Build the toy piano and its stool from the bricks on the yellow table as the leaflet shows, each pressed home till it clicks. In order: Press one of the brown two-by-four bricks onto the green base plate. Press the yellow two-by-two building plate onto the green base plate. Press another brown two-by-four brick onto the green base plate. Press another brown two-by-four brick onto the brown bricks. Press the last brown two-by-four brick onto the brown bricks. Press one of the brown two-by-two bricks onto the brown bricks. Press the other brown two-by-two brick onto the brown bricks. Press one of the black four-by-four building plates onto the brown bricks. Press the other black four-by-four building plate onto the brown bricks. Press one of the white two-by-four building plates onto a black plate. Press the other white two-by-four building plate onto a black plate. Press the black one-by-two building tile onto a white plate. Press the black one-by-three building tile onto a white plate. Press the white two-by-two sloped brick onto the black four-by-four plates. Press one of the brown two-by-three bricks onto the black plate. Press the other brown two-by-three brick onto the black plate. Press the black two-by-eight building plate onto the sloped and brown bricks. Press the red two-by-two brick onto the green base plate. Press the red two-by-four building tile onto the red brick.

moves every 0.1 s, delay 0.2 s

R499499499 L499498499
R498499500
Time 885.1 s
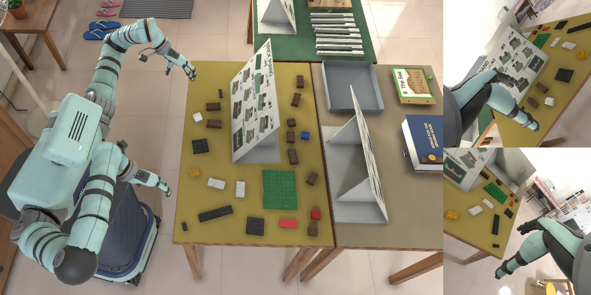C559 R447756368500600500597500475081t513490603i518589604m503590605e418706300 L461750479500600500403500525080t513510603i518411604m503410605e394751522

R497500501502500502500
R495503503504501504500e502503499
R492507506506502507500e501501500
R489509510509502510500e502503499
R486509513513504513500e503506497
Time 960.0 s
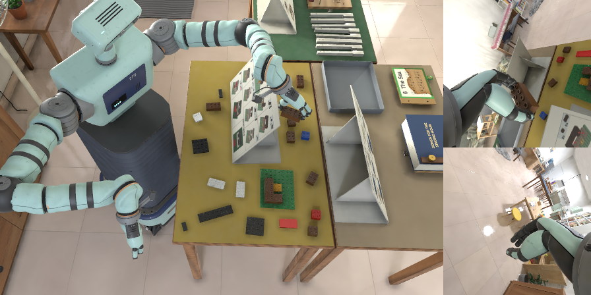C559 R437766326480598493530500405013t513527605i517552605m503552605e365708343 L554729419506598519408498538059t513495604i517424605m504424605e521710494

L494558486500490499500
L496563493499494499500
L497564494499495500500
L497563494500496500500
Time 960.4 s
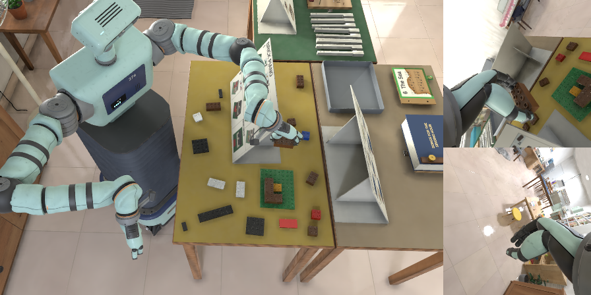C559 R437767326480598494530500405013t513527605i517552605m503552605e365708343 L550751407503598521401500514059t513495604i517424605m504424605e517715476

L497562495500497500500
L497557497499498500500
L498550498499498500500
L498537499499498500500
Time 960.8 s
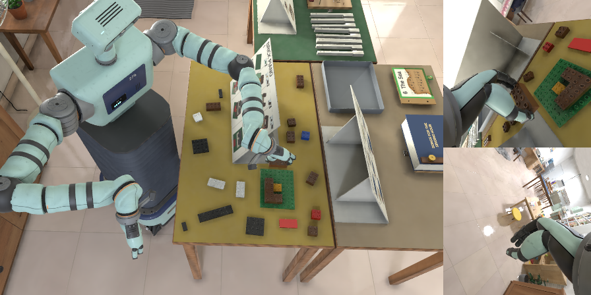C559 R437766326480598494530500405013t513527605i517552605m503552605e364708343 L549780404501598522400499508059t513495604i517424605m504424605e516730472

L498525500
L499515501
L499509501
L499505501
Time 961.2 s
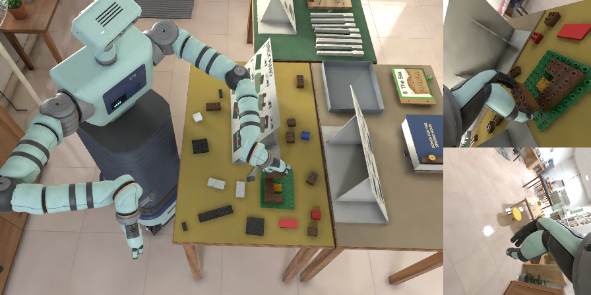C559 R437766326480598493530500405013t513527605i517552605m503552605e364708343 L549796403500598521400499506059t513495604i517424605m504424605e513740469

L500503501
L500501502
hold
hold
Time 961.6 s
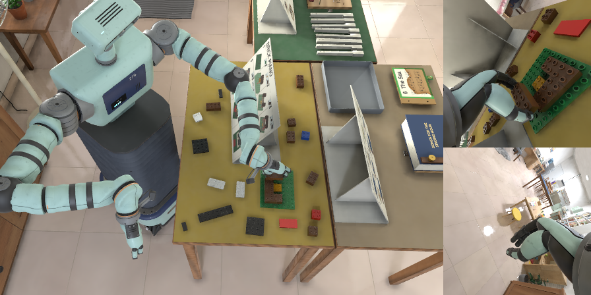C559 R437766326480598494530500405013t513527605i517552605m503552605e364708343 L549798402501598521400499506059t513495604i517424605m504424605e512742469

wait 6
L500498502
L500498503
hold
hold
hold
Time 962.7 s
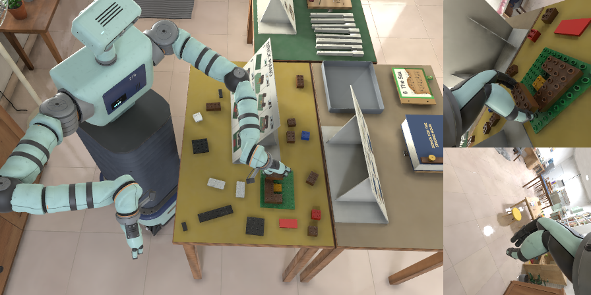C559 R437766326480598494530500405013t513527605i517552605m503552605e364708343 L549798403501598521400499506059t513495604i517424605m504424605e513742469

L499500504501500500500
L499500508
L499500509
L499502508501501500500
L499506506
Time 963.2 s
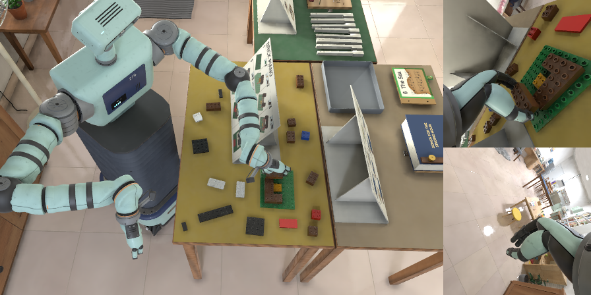C559 R437766326480598494530500405013t513527605i517552605m503552605e364708343 L549799404501598522400499506059t513495604i517424605m504424605e513742470

L500509502
L500508500
L499506500
L499504501
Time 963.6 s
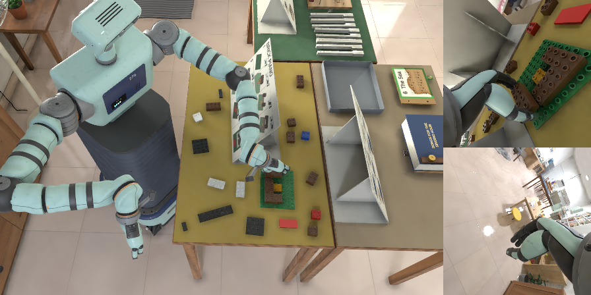C559 R437766326480598493530500405013t513527605i517552605m503552605e364708343 L549802406501597522400499507059t513495604i517424605m504424605e514744471

L499502501
L499501501
L499501502
L499501502
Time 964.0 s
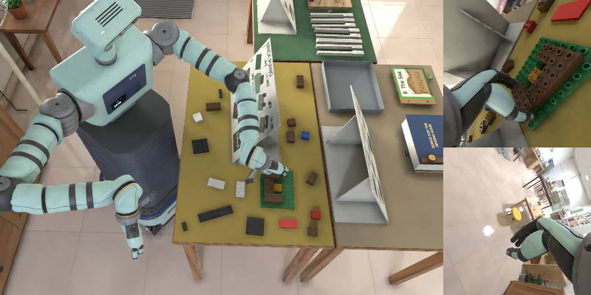C559 R437766326480598494530500405013t513527605i517552605m503552605e364708343 L549805406501597523400499507059t513495604i517424605m504424605e513745471

L500501501
hold
L499501502
hold
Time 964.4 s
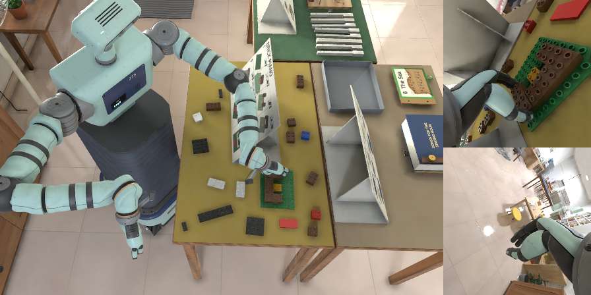C559 R436766326480598493530500405013t513527605i517552605m503552605e364708343 L549805406501597523400500507059t512495604i517424605m504424605e512746470

hold
Lt502488500i501507501m499505500
hold
Lt502485499i500509500m499507500
Lt503473496i500517499m500511499
Lt504462492i499525498m500515499
L500504502t504462491
L500507502i500525497m500516498
L499509502t504461490i500525497m501515498
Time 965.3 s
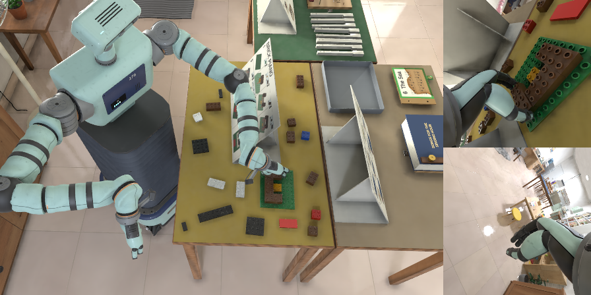C559 R436766326480598494530500405013t513527605i517552605m503552605e365708343 L549805406501597522400500507057t512495604i517425605m503424605e513746471

L500512502500500500500
L500512502
L500511502
hold
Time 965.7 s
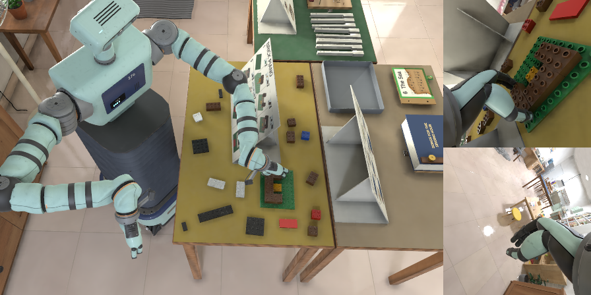C559 R436766326481598493530500405013t513527605i517552605m503552605e365708343 L549806406502597522400501507057t511495604i517425605m503425605e512746470

hold
L500514502
L500516503
L500516503
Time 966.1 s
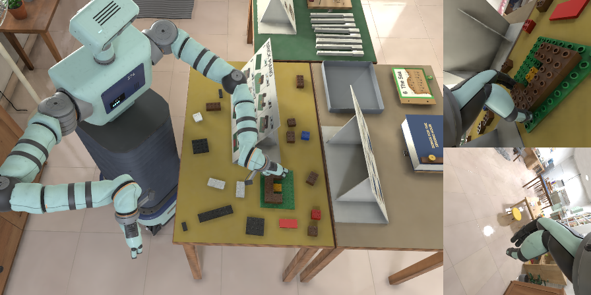C559 R436766326481598493530500405013t513527605i517552605m503552605e365708343 L549806405503597522400502507057t511495604i516425605m503425605e512747470

hold
hold
L500511503t502479498i501512500m501507499
L500507503t501500500i500500501m500501500
L500503503t500501500i500499500m500499500
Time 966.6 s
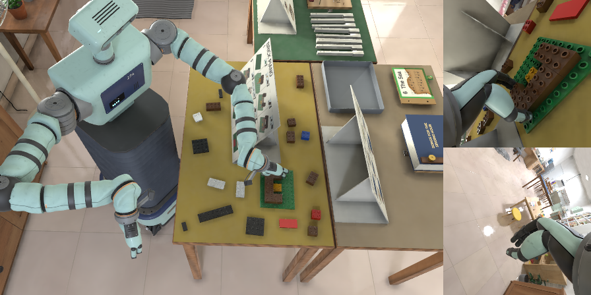C559 R436766326481598493530500405013t513527605i517552605m503552605e365708343 L549807405504597522400503507057t511495604i516425605m502425605e511747469

L500500503t500501500i500498500m500499500
Lt500501500i500498500m500498500
L499499503t500501500i500497500m500497500
L499496503t501509499i501490500m500492500
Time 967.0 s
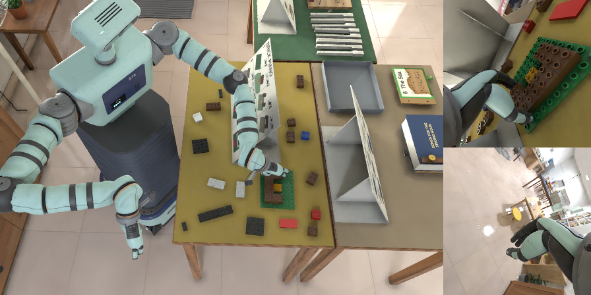C559 R437767325480598494530500405013t513527605i517552605m503552605e365708343 L549807405503597522400501507061t511498604i516424605m502423605e512747470

L499492502t502508500i502490499m501494500
L499491502t502504500i502496500m501497500
L499491502t501499501i501503500m501502500
L499486501i501505500
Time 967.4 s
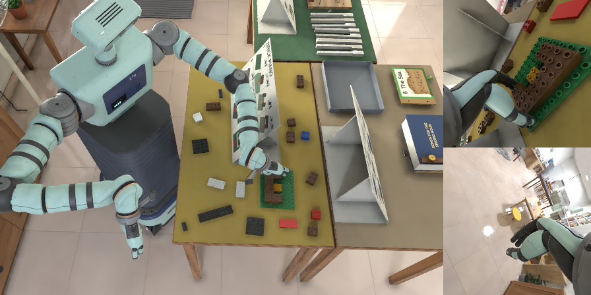C559 R437766326480598493530500405013t513527605i517552605m503552605e364708343 L549805406502597522400500507076t511504604i516414605m503417605e513746471

L499480501t500495500i500503500m500503500
L500474502t500490500i500506500m500507500
L501467503t500488500i500511500m500512500
L501454504t500494500i500513500m500512500
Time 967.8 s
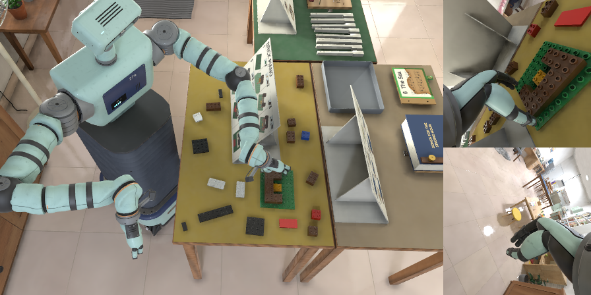C559 R437766326480598493530500405013t513527605i517552605m503552605e364708343 L549799406502597522400500507072t512503604i518418605m503419605e514743472

L502442504t500495500i500505500m500505500e505470503
L502432504t500499500e503463501
L502427505500500501500t501491500i500504500m500502500
L505429507499500501500t500498500i500503500m500502500
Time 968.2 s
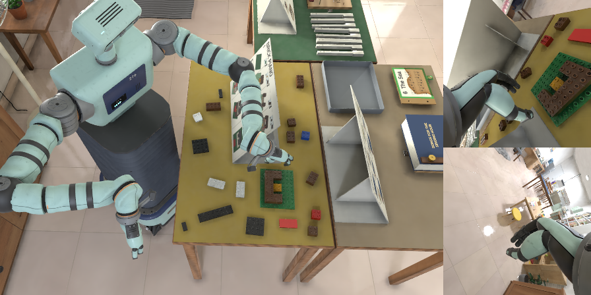C559 R437766326480598493530500405013t513527605i517552605m503552605e364708343 L550780407502598522400500507050t512493604i518430605m503430605e517733474

L508435511499500500500t500494500i500505500m500503500
L511442515499500500500t500501500i501500500m500501500
L515451519498499500500i500499500
L524465530497500500500i500499500
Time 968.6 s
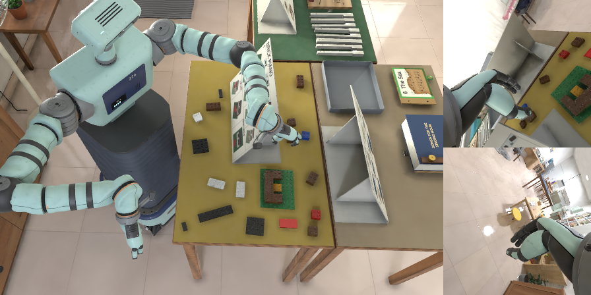C559 R437766326480598494530500405013t513527605i517552605m503552605e364708343 L552749409501598521400500508043t513488604i517432605m503432605e517717476

L531481542496500500500
L534500550494500500500t500501500
L534514553494500501500
L531520554494500501500
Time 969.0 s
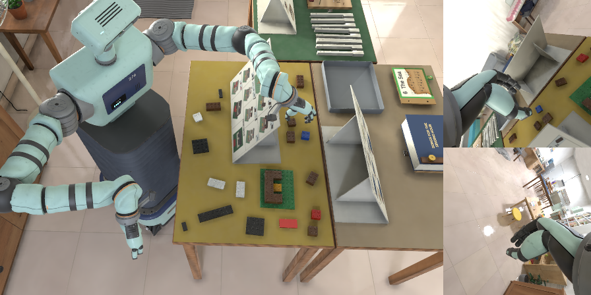C559 R436766326480598494530500405013t513527605i517552605m503552605e364708343 L562734422501599516400500507044t513489604i518432605m503432605e520711487

L528521554494500500500
L525522555495500500500
L522523556495500501500
L519523556494500501500
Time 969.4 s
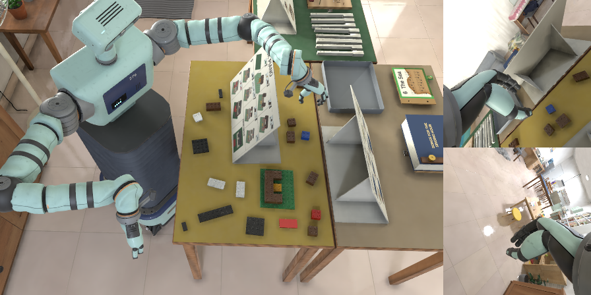C559 R437766326480598493530500405013t513527605i517552605m503552605e364708343 L575741442500600507400500508044t513489604i518432605m503432605e523717511

L517524557494501500500
L514525558494501500500
L511525558494500501500
L508526557494500501500
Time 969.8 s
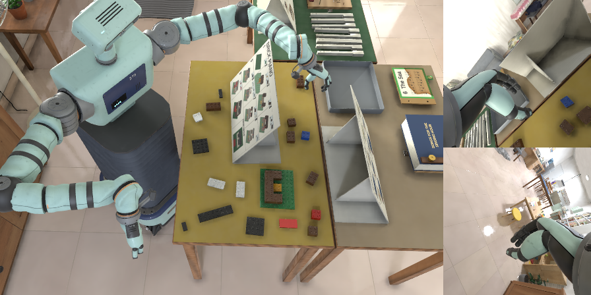C559 R437766326480598493530500405013t513527605i517552605m503552605e364708343 L586753470500600498400500509044t513489604i518432605m503432605e518721533

L506526557494500500500
L503526558495500500500
L501526557495500501500
L499529554495500501500
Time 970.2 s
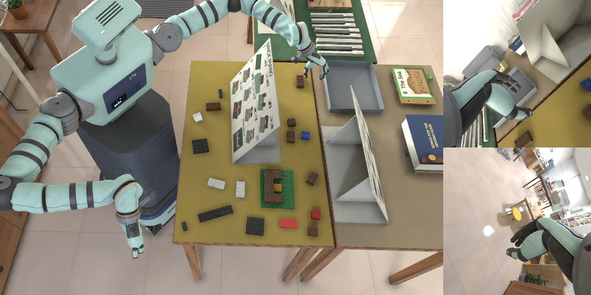C559 R437766326480598493530500405013t513527605i517552605m503552605e365708343 L590766496499599489400500509044t513489604i518432605m503432605e509718550

L498534548495500500500
L497540535
L497543522498500500500
L497536513
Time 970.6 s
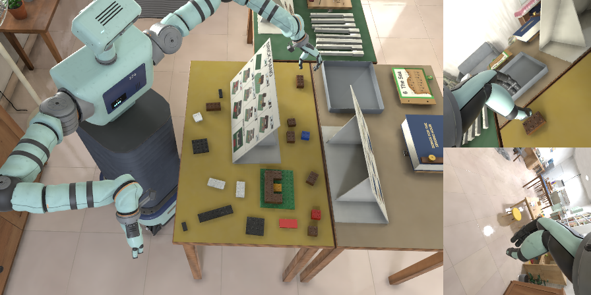C559 R437766326480598493530500405013t513527605i517552605m503552605e365708343 L590780519498598481400500509044t513489604i518432605m503432605e503714557

L498525508
L498514504
L498505501
L498500500
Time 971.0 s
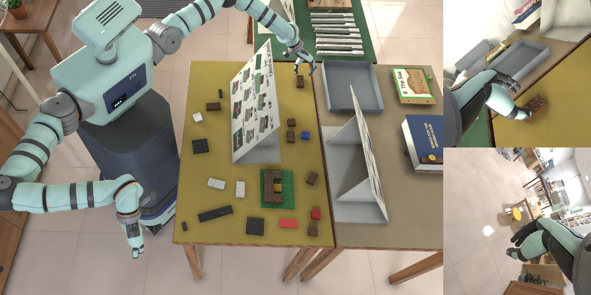C559 R437766326480598493530500405013t513527605i517552605m503552605e365708343 L590796526498598479400500509044t513489604i518432605m503432605e504722558

hold
L499498500
hold
hold
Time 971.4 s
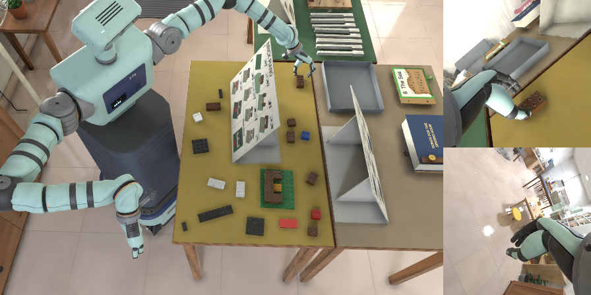C559 R437766326480598493530500405013t513527605i517552605m503552605e365708343 L589798527498598480400500509044t513489604i518432605m503432605e504723558

hold
hold
L498498499
L498497499
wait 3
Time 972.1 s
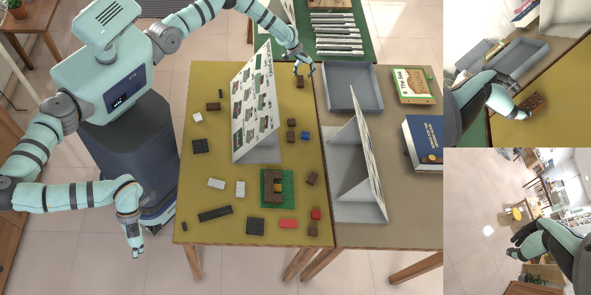C559 R437766326480598493530500405013t513527605i517552605m503552605e365708343 L589798527498598480400500509044t513489604i518432605m503432605e504723558

L498503498500498500500
L497509497500496500500
L497512498499497500500
L498513499t500497500i500503500m500503500
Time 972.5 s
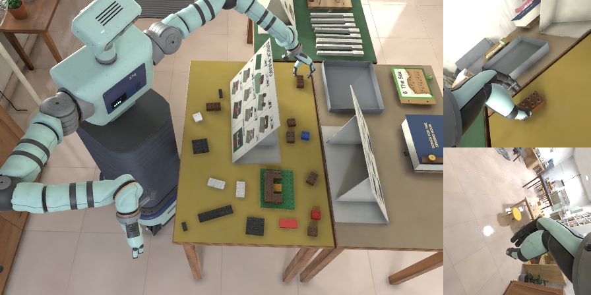C559 R437766326480598493530500405013t513527605i517552605m503552605e365708343 L589800526499598480400500507044t513489604i518432605m503432605e504723557

L499511500t500495500i500505500m500505500
L499508500t500495500i500505500m500505500e503505496
L499505501t500498500i500501500m500501500
L499502500t500494499i500504499m500502499
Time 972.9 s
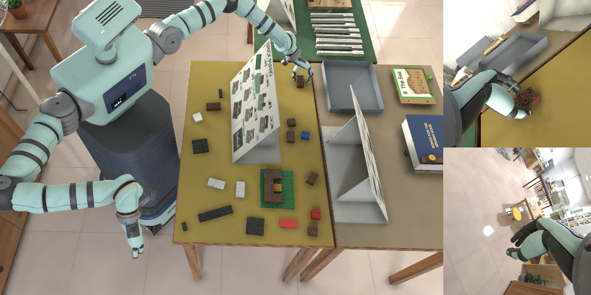C559 R437766326480598493530500405013t513527605i517552605m503552605e365708343 L589806525499598479400500506038t513487605i518435605m503436605e505726557

L498501500t500499500i500501500m500501500
Lt500496500i500503500m500502500
Lt500501501i500500501m500500501
Lt500499500i500502500m500502500
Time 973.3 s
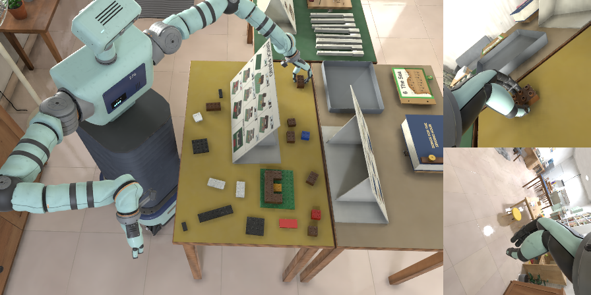C559 R437766326480598493530500405013t513527605i517552605m503552605e365708343 L589807525499598479400500506032t513483604i518438605m504438605e506727556

Lt500495500i500505500m500505500
Li500506500
Lt500499500i500501500m500502500
Lt500495499i500502499m500500499
Lt500490498i500504499m500501499
Lt501488497i500507498m500503499
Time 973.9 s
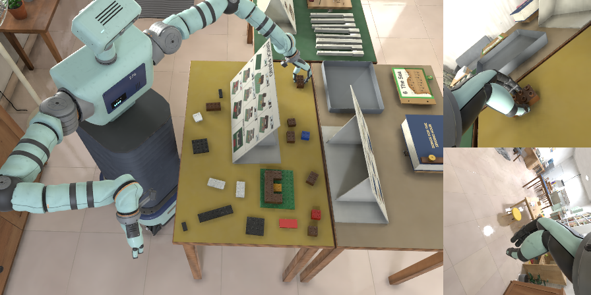C559 R437766326480598493530500405013t513527605i517552605m503552605e365708343 L589807525499598479400500506029t513482605i518441606m503441606e506727556

hold
Lt501489497i500508498m500505499
Lt501489498
hold
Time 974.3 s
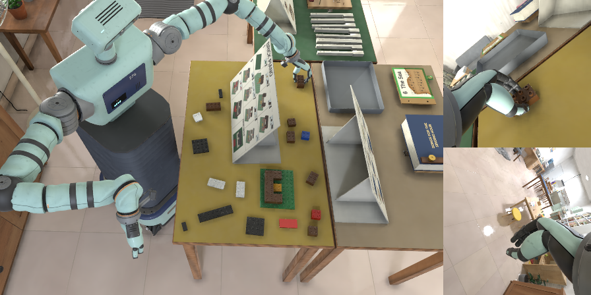C559 R437766326480598493530500405013t513527605i517552605m503552605e365708343 L589807525499598479400500506027t513480604i518441605m503440605e506727556

L499497500
L499494500
L499490500
L498489501
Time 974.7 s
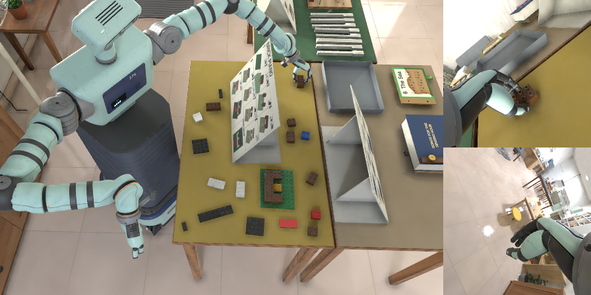C559 R437766326480598493530500405013t513527605i517552605m503552605e365708343 L589807525499598479400500505027t513481605i518441605m503441605e506727556

L498487500
L498479499
L498467498
L498446496
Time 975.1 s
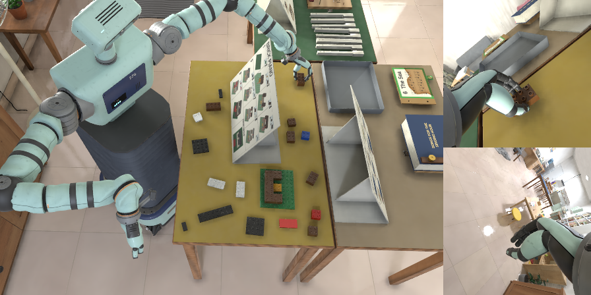C559 R437766326480598493530500405013t513527605i517552605m503552605e365708343 L589804526499598479400500505027t513481605i518441605m503441605e505724557

L497429493
L493431486500501500500
L490441478500502501500
L486459465500504501500
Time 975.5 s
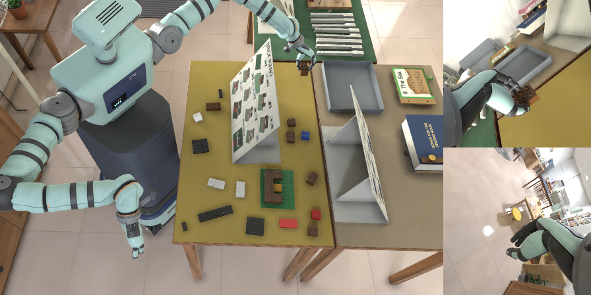C559 R437766326480598493530500405013t513527605i517552605m503552605e365708343 L589786524499598479400500505027t513481605i518441605m503441605e501711558

L482473454500505500500
L480476449500504500500
L480474448500504500500
L480471448499505500500
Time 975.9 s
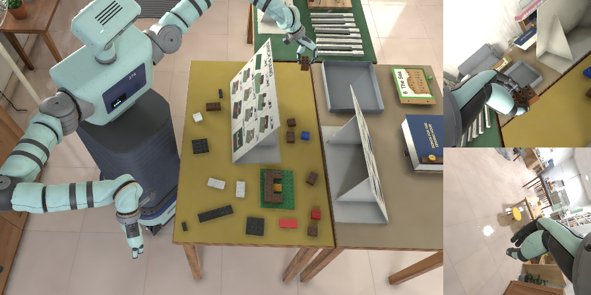C559 R437766326480598493530500405013t513527605i517552605m503552605e365708343 L583763508498598479401500510027t513481605i518441605m503441605e498704558

L479469449499505501500
L479469448500504500500
L480470448500504500500
L480470448500505500500
